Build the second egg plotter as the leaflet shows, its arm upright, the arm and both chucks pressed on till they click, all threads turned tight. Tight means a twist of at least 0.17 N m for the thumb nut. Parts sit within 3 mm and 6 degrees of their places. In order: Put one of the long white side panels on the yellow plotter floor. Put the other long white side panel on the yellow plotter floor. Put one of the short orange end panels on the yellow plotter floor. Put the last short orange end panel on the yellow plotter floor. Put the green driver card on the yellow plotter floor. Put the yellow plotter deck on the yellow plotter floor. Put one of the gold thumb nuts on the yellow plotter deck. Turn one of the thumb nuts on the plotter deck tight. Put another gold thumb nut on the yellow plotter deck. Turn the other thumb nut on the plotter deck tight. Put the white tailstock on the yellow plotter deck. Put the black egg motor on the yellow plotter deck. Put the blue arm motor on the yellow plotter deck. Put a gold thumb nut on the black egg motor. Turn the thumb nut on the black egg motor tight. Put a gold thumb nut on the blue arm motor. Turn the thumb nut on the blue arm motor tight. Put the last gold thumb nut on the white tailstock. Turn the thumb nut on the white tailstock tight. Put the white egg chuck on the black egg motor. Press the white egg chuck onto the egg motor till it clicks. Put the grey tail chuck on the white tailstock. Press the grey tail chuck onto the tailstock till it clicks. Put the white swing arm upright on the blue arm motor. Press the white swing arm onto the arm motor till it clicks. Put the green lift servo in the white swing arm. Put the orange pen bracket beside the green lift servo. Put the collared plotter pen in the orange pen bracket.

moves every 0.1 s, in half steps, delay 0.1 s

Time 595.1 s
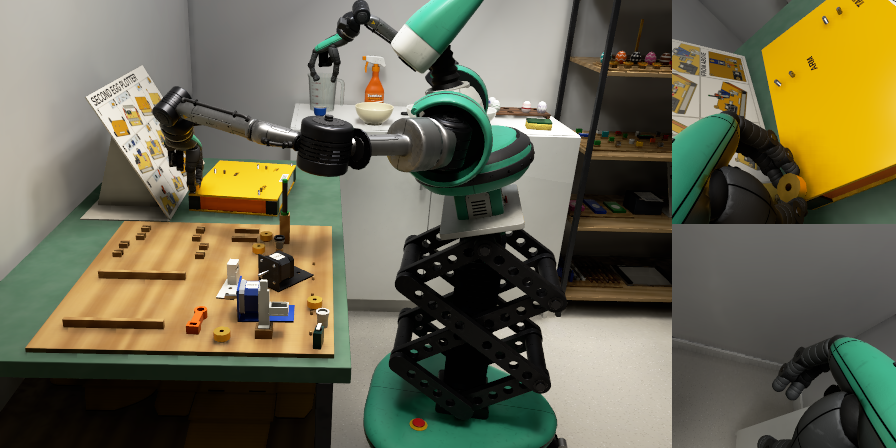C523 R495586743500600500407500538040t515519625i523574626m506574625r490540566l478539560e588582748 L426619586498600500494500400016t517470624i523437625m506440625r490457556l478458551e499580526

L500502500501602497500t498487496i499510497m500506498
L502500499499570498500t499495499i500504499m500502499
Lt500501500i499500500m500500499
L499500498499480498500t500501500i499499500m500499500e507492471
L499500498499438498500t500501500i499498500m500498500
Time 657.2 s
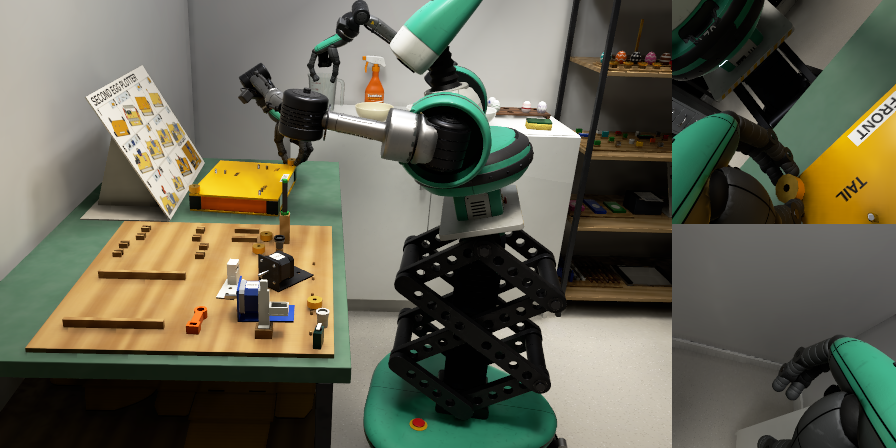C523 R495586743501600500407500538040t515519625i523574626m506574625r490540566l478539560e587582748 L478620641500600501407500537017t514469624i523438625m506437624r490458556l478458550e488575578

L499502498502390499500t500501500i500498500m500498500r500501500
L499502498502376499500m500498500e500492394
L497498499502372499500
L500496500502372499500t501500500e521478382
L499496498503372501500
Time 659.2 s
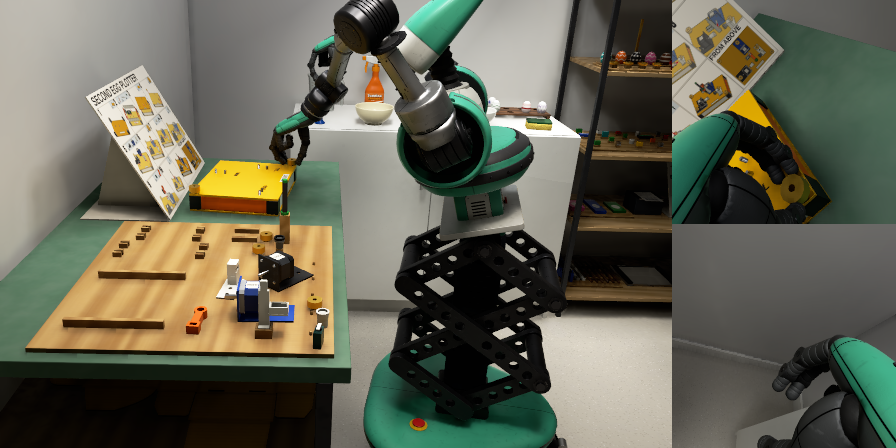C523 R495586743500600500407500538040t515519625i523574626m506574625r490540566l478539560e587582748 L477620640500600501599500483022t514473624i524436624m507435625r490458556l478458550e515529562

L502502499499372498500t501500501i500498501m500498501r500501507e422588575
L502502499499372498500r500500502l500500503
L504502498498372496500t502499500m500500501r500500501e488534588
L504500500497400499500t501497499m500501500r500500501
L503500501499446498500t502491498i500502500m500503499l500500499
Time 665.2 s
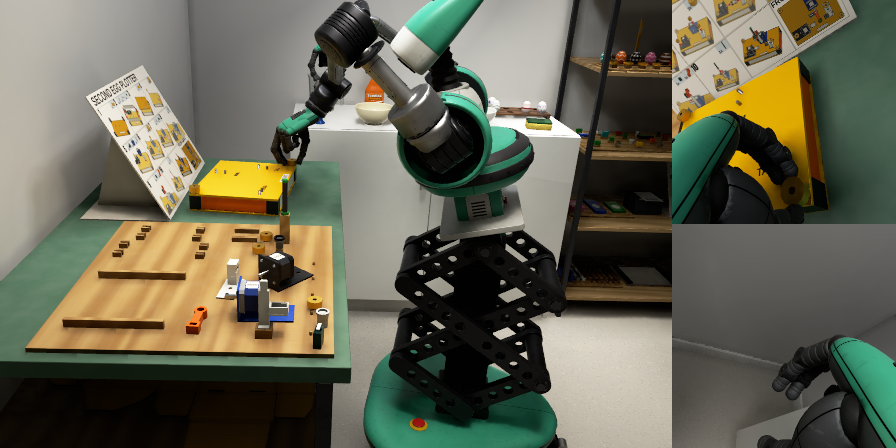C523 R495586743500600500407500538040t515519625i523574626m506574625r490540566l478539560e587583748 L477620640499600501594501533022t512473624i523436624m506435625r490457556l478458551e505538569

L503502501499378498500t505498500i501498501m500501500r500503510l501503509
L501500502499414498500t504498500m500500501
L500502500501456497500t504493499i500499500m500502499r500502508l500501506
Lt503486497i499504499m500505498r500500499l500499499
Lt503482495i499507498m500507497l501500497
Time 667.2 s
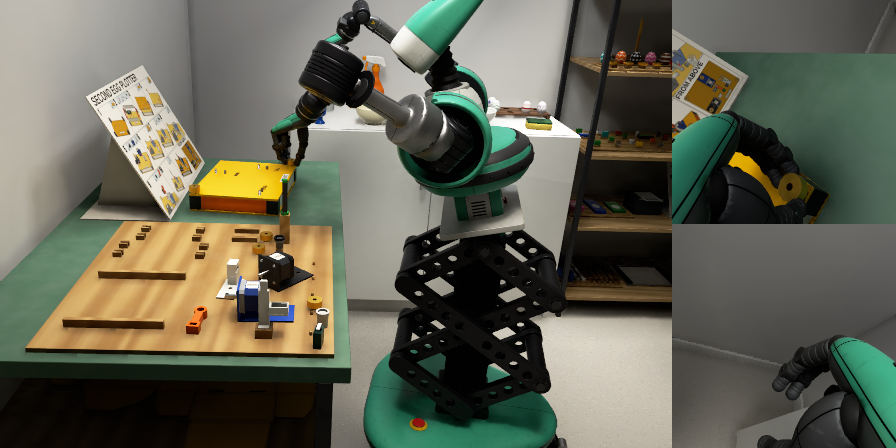C523 R495586743500600500407500538040t515519625i523574626m506574625r490540566l478539560e587582748 L477620640499600499577500436016t516470624i524437625m507440624r490457556l478458551e501550543

L498502501502596499500
L498502501502594499500t498486496e479576477
L500504500502596499500e468600492
L499504498501602497500t499488496i499507498m500504498e462608513
L499504498501608497500t499490497
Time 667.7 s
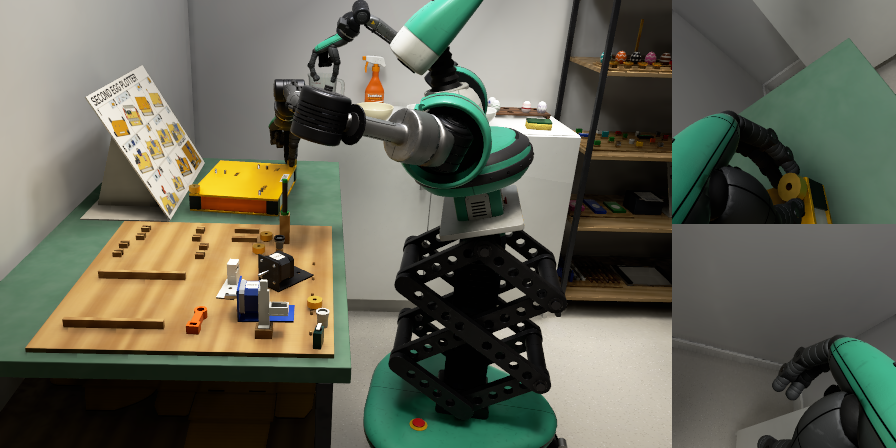C523 R495586743500600500407500538040t515519625i523574626m506574625r490540566l478539560e587583748 L477620640499600500505500400016t515469624i524437625m506439624r490457556l478458551e497568534

L499504498501616497500t499491497i499506498
L500504500501618497500i498508498
L502504499501620497500t500490497m500506498e468524598
L504504498500620500500t500488497i498509498m500507498
L504504498500620500500t501487496i499509497e484494610
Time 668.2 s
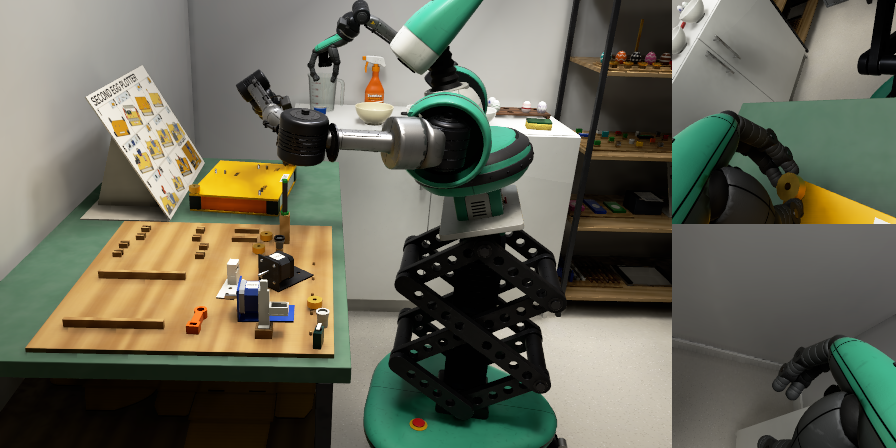C523 R495586743500600500407500538040t515519625i523574626m506574625r490540566l478539560e587582749 L477620641499600501419500441016t514469624i523437625m506438624r490457556l478458551e488582550

L503504496499618498500
L503504496499618498500i499507498m500506498e501478604
L502504495499618498500t502487497e510454592
L500502496498584501500t502492498i500503499m500503499e517432561
L498502496498498501500t500498500i500501500m500501500e508454502
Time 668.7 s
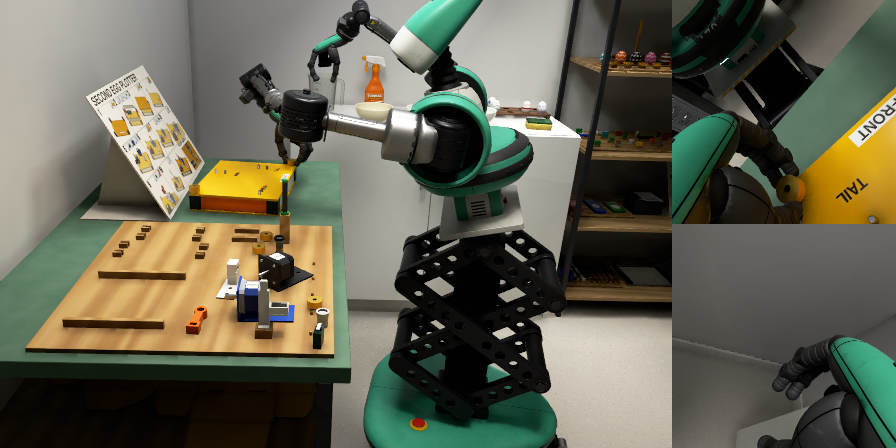C523 R495586743500600500407500538040t515519625i523574626m506574625r490540566l478539560e587582748 L478620641500600501407499536016t512470624i523438625m506440624r490457556l478458551e487578575

L498504496500420500500t500500499i500499500m500499500e498482445
L495504496504382498500t500501500i500498500m500498500
L496502497504374498500t501501500i500497500m500498500e503492390
L497498499504372498500i500498500
L497498499502372499500e525476385
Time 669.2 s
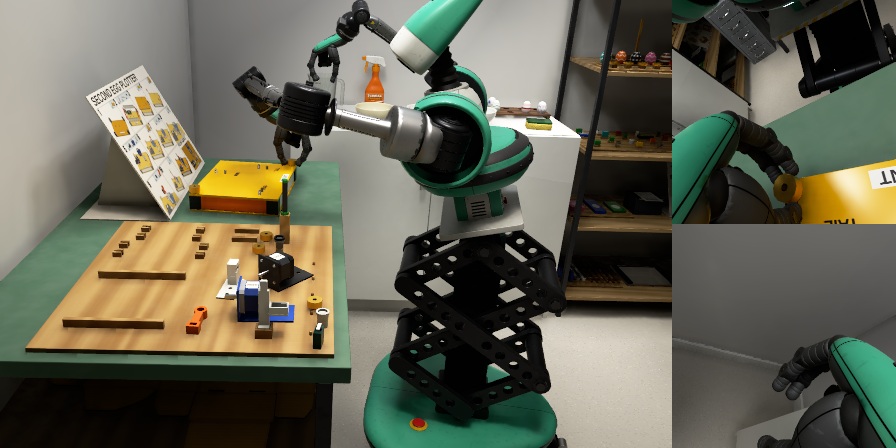C523 R495586743500600500407500538040t515519625i523574626m506574625r490540566l478539560e587583748 L477620640499600499406499465021t511472624i523435625m506435625r490457556l478458551e488571563

L497498499504374500500m500502499e535466391
L499498498504376500500t501500500
L499498498504380500500e552438427
L499496498504384500500i500502499m500502499
L500496500504396500500e563394491
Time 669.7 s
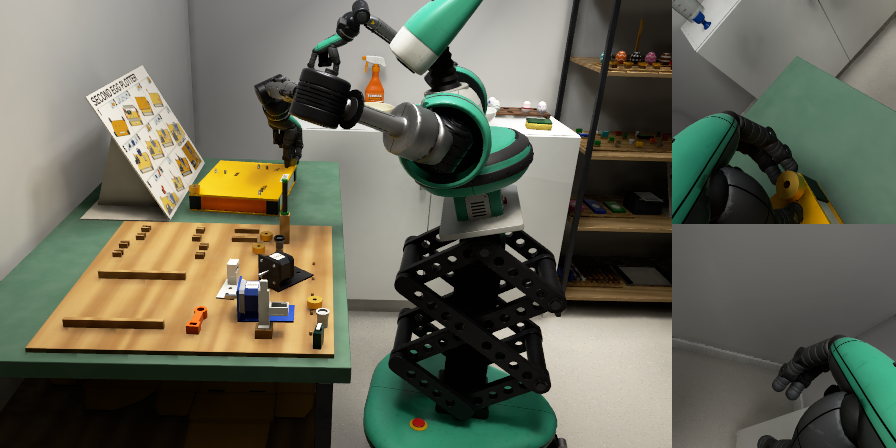C523 R495586743500600500407500538040t515519625i523574626m506574625r490540566l478539560e587583749 L477620640500600499485499401022t512472624i524434625m506436624r490457556l478458551e496561540

L501496502503404501500i500503499
L500496500503412501500
L502498499503422501500i499502500m500499501
L501498497501430502500e575410582
L501498497500434500500e543452561
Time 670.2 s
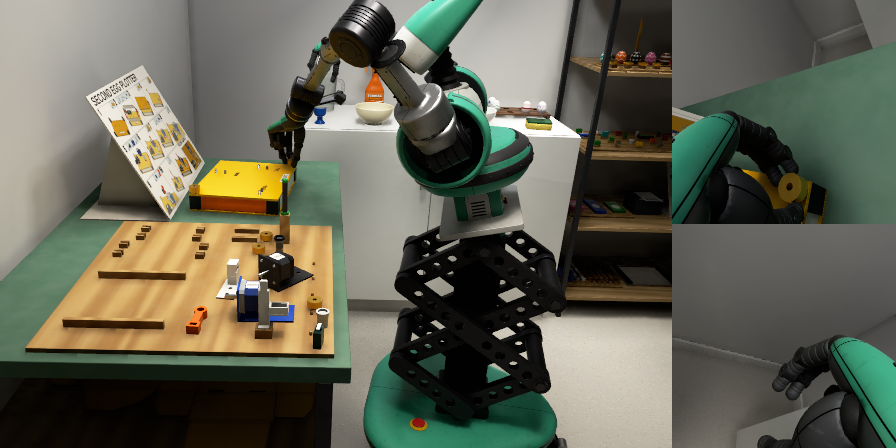C523 R495586743501600500407500538040t515519625i523574626m506574625r490540566l478539560e587583749 L477621640500600500558500418021t513472624i523436624m506437624r490457556l478458551e514533548

L499498498500424500500e512484539
L499500498500408500500e482506534
L500502500500394500500e457526539
L501500502503384501500e435546548
L503502501500378500500e418568559
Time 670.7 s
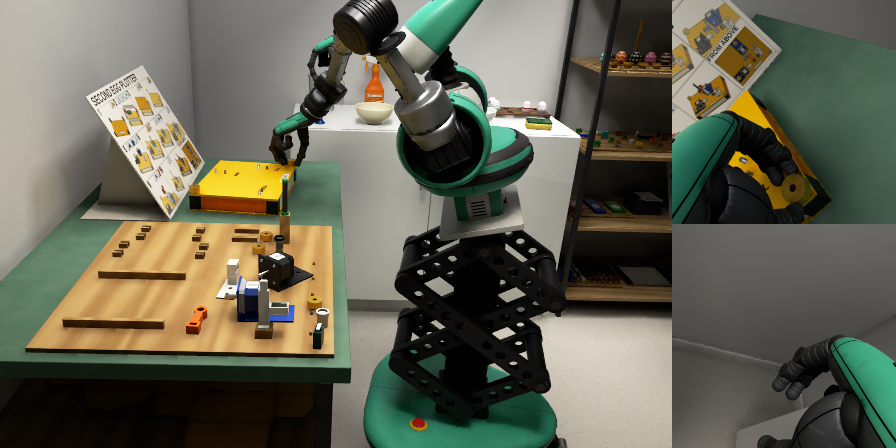C523 R495586743500600500407500538040t515519625i523574626m506574625r490540566l478539560e587582748 L477621639500600500598500481021t513472624i523436624m506436624r490457556l478458551e516528560

L503500501500374500500e414584568
L503502501499374498500e437574578
L503502501501374497500e474544588
L503502501499388498500t504499500i501501501m501501501r500502510l501503509
L503500501499430498500t505495499i501499500m501500500l501503508e503510548
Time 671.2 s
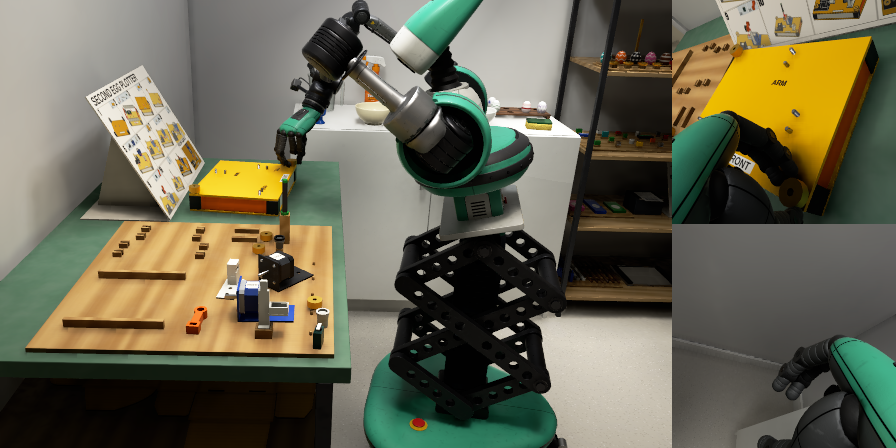C523 R495586743501600500407500538040t515519625i523574626m506574625r490540566l478539560e587582748 L477620640499600501564500577023t510474624i523436624m506436624r490457556l478458551e501544577

L500502500499470498500t505489498i500501500m500502499r500501506l501502505
L499500498t504483496i499504499m499505498r500499498l500499498
Lt503481495i499505498m499506498r500500497l501500497
L498500496501500497500i499505498r500500497l501499497
Lt503482495m500505498r500500497l501499498
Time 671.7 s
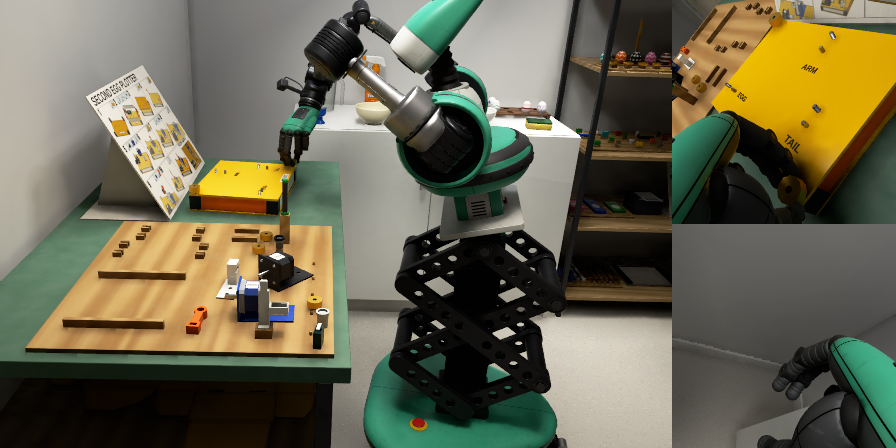C523 R495586743500600500407500538040t515519625i523574626m506574625r490540566l478539560e587582749 L478620640499600500546501589018t514472624i523438624m506439624r490459562l479461556e501545584

L498500496501502497500l500499498
L498500496502534499500i500504499r500499497l500500498
L495502496500580500500r500499497l500500498
L495502496499614498500l500499498
L495502496499626498500t502482495m500504499r500499498e486508392
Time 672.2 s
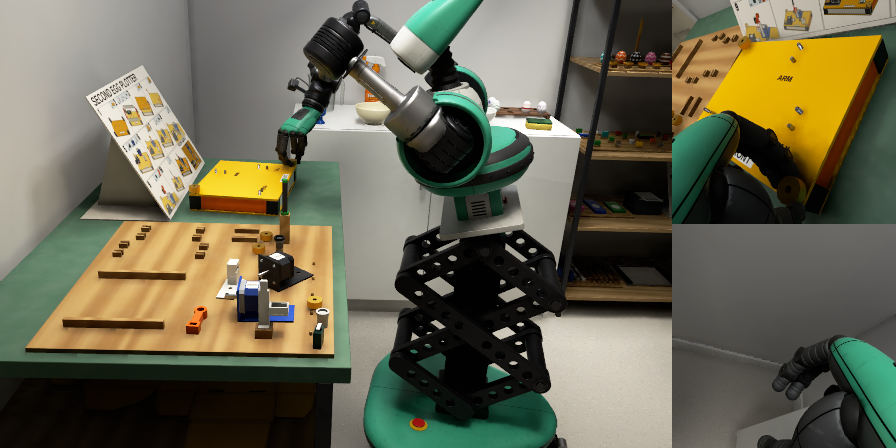C523 R495586743500600500407500538040t515519625i523574626m506574625r490540566l478539560e587582748 L478621640499600500574501568017t514472624i523439624m506440624r490458558l479460553e501544579

L495502496499626498500l500499499
L496502497500626500500r500499499
L496502497500626500500e502534375
L496502497500628500500m500503499
L497502499500620500500t500483495
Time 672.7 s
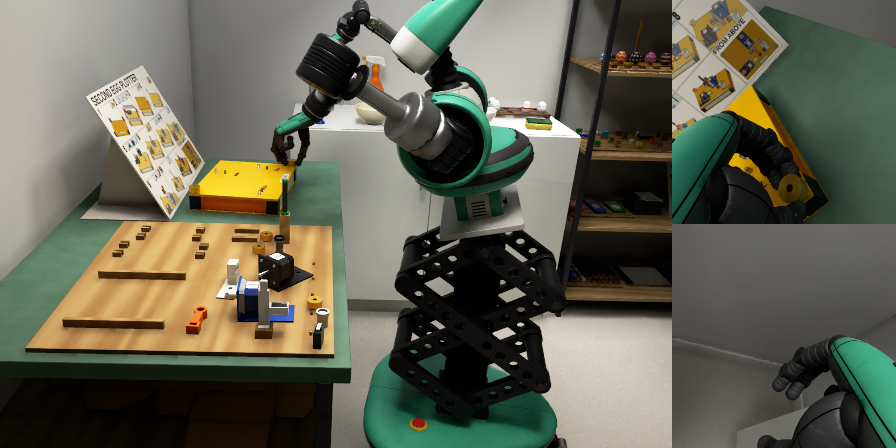C523 R495586743500600500407500538040t515519625i523574626m506574625r490540566l478539560e587583748 L477620640499600500594500467016t515470624i524438624m506441624r490457556l478458551e499548551

L497502499502608499500t500485496i499506499e504554423
L498502501502600499500
L500502500502598499500t499487496i499507498
Re498500501 L501502502502596499500t499489497e476586481
L501502502501598497500t499491498i499504499m500502499e464614501
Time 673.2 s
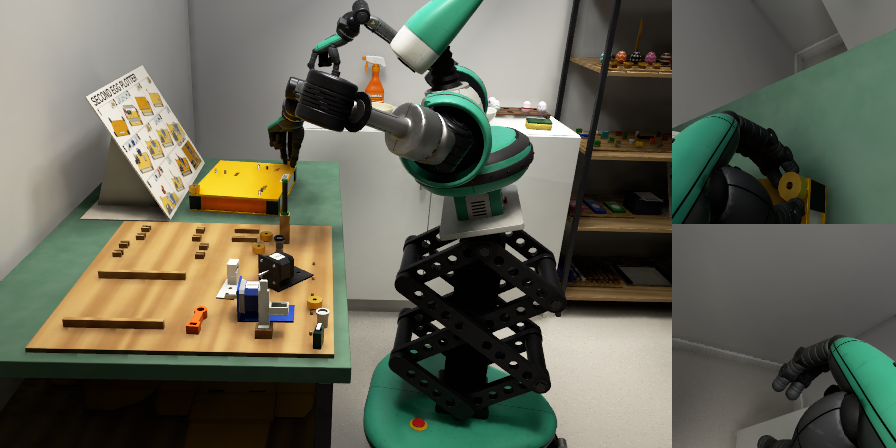C523 R495586743500600500407500538040t515519625i523574626m506574625r490540566l478539560e587582748 L477620640499600500532500405016t514469624i524437625m506440624r490457556l478458551e499561534

L500502500501608497500t499492498i499505499
L502502499501618497500t500493498
L502502499501624497500t499494498i499505499
L502504499501626497500t500495498
L504504498501628497500e470518611
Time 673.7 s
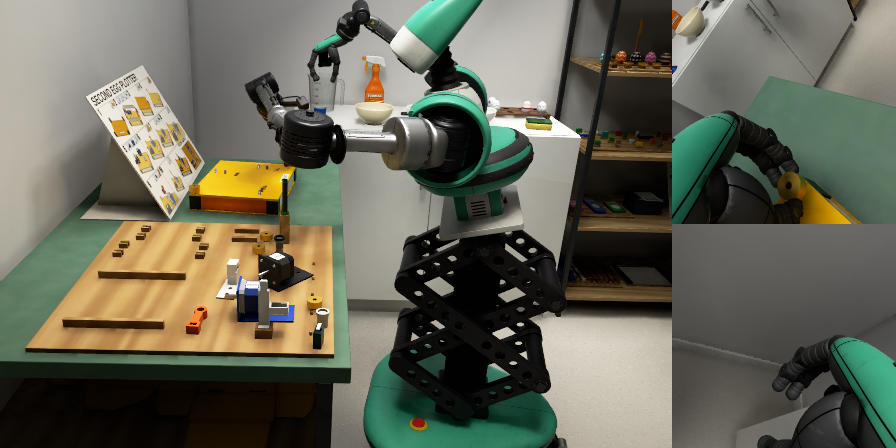C523 R495586743500600500407500538040t515519625i523574626m506574625r490540566l478539560e587582749 L477620641499600500441499419016t513468624i523436625m506438624r490457556l478458551e490581543

L504504498501628497500t501493498i499507498e480496617
L503502496499628498500t501490497m501505498
L503502496499628498500t502488497i499508498m500506498e500474611
L502502495497628499500e513442597
L502502495497590499500t502492498i500504499m500503499e517430566
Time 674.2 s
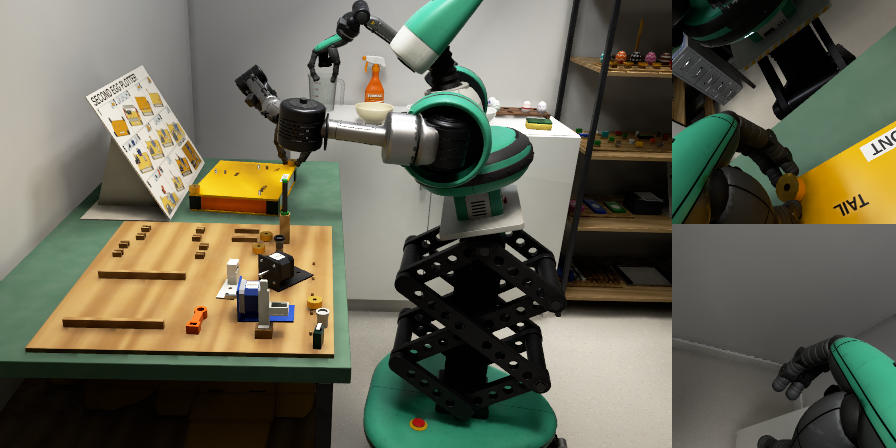C523 R495586743501600500407500538040t515519625i523574626m506574625r490540566l478539560e587582748 L477620641500600501401499516016t512469623i523437625m506439624r490457556l478458551e486581571

L500500496499500498500t500498500i500500499m501500500e509452504
L497500495502420499500t499500500i500498500m500498500e498484440
L497500495502382499500t500501500i500497500m500497500
L495500496502374499500e504492387
L497500499502372499500
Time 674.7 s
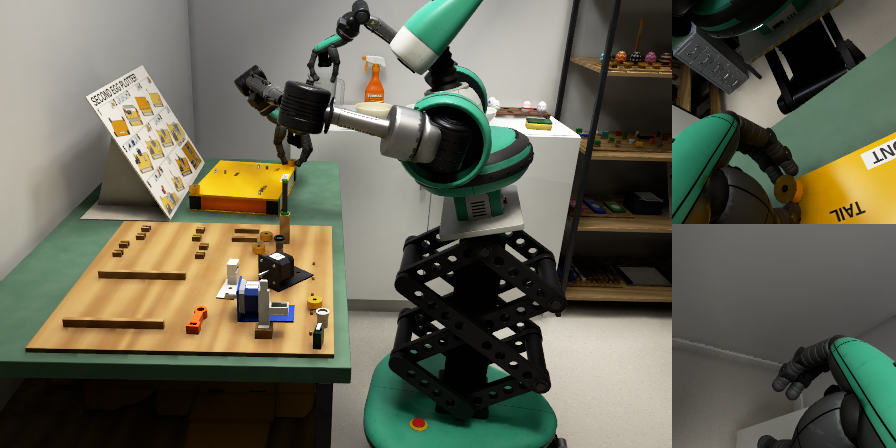C523 R495586743500600500407500538040t515519625i523574626m506574625r490540566l478539560e587583748 L477620640499600500401499487021t510471624i523435625m506435625r490457556l478458551e487572569

L497500499504370498500e525478380
L497498499504372500500m500503499
Re501500502 L499498498504390500500t504501501i500499501m500499501r500503510l501503508e539462411
L500498500506434499500t504496500i500502500m500501500r500502509
L500498500504472498500t504490498i500505499m500503499r500501505l501501505
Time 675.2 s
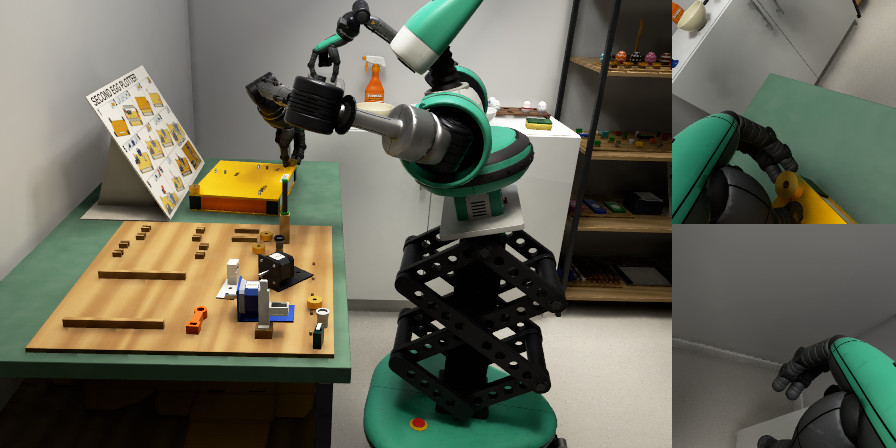C523 R495586743500600500407500538040t515519625i523574626m506574625r490540566l478539560e587582748 L477620640499600499458499409022t513471624i523433626m506434625r490459561l479461555e493565544

Lt502484495i499508497m500507497r500499498l500499498
Lm500507497l501500497
Lt502486496i499508498m500507498r500500497l501500498
Lr500500497l501499498
Lt502485496i499509498m500508498l500500498
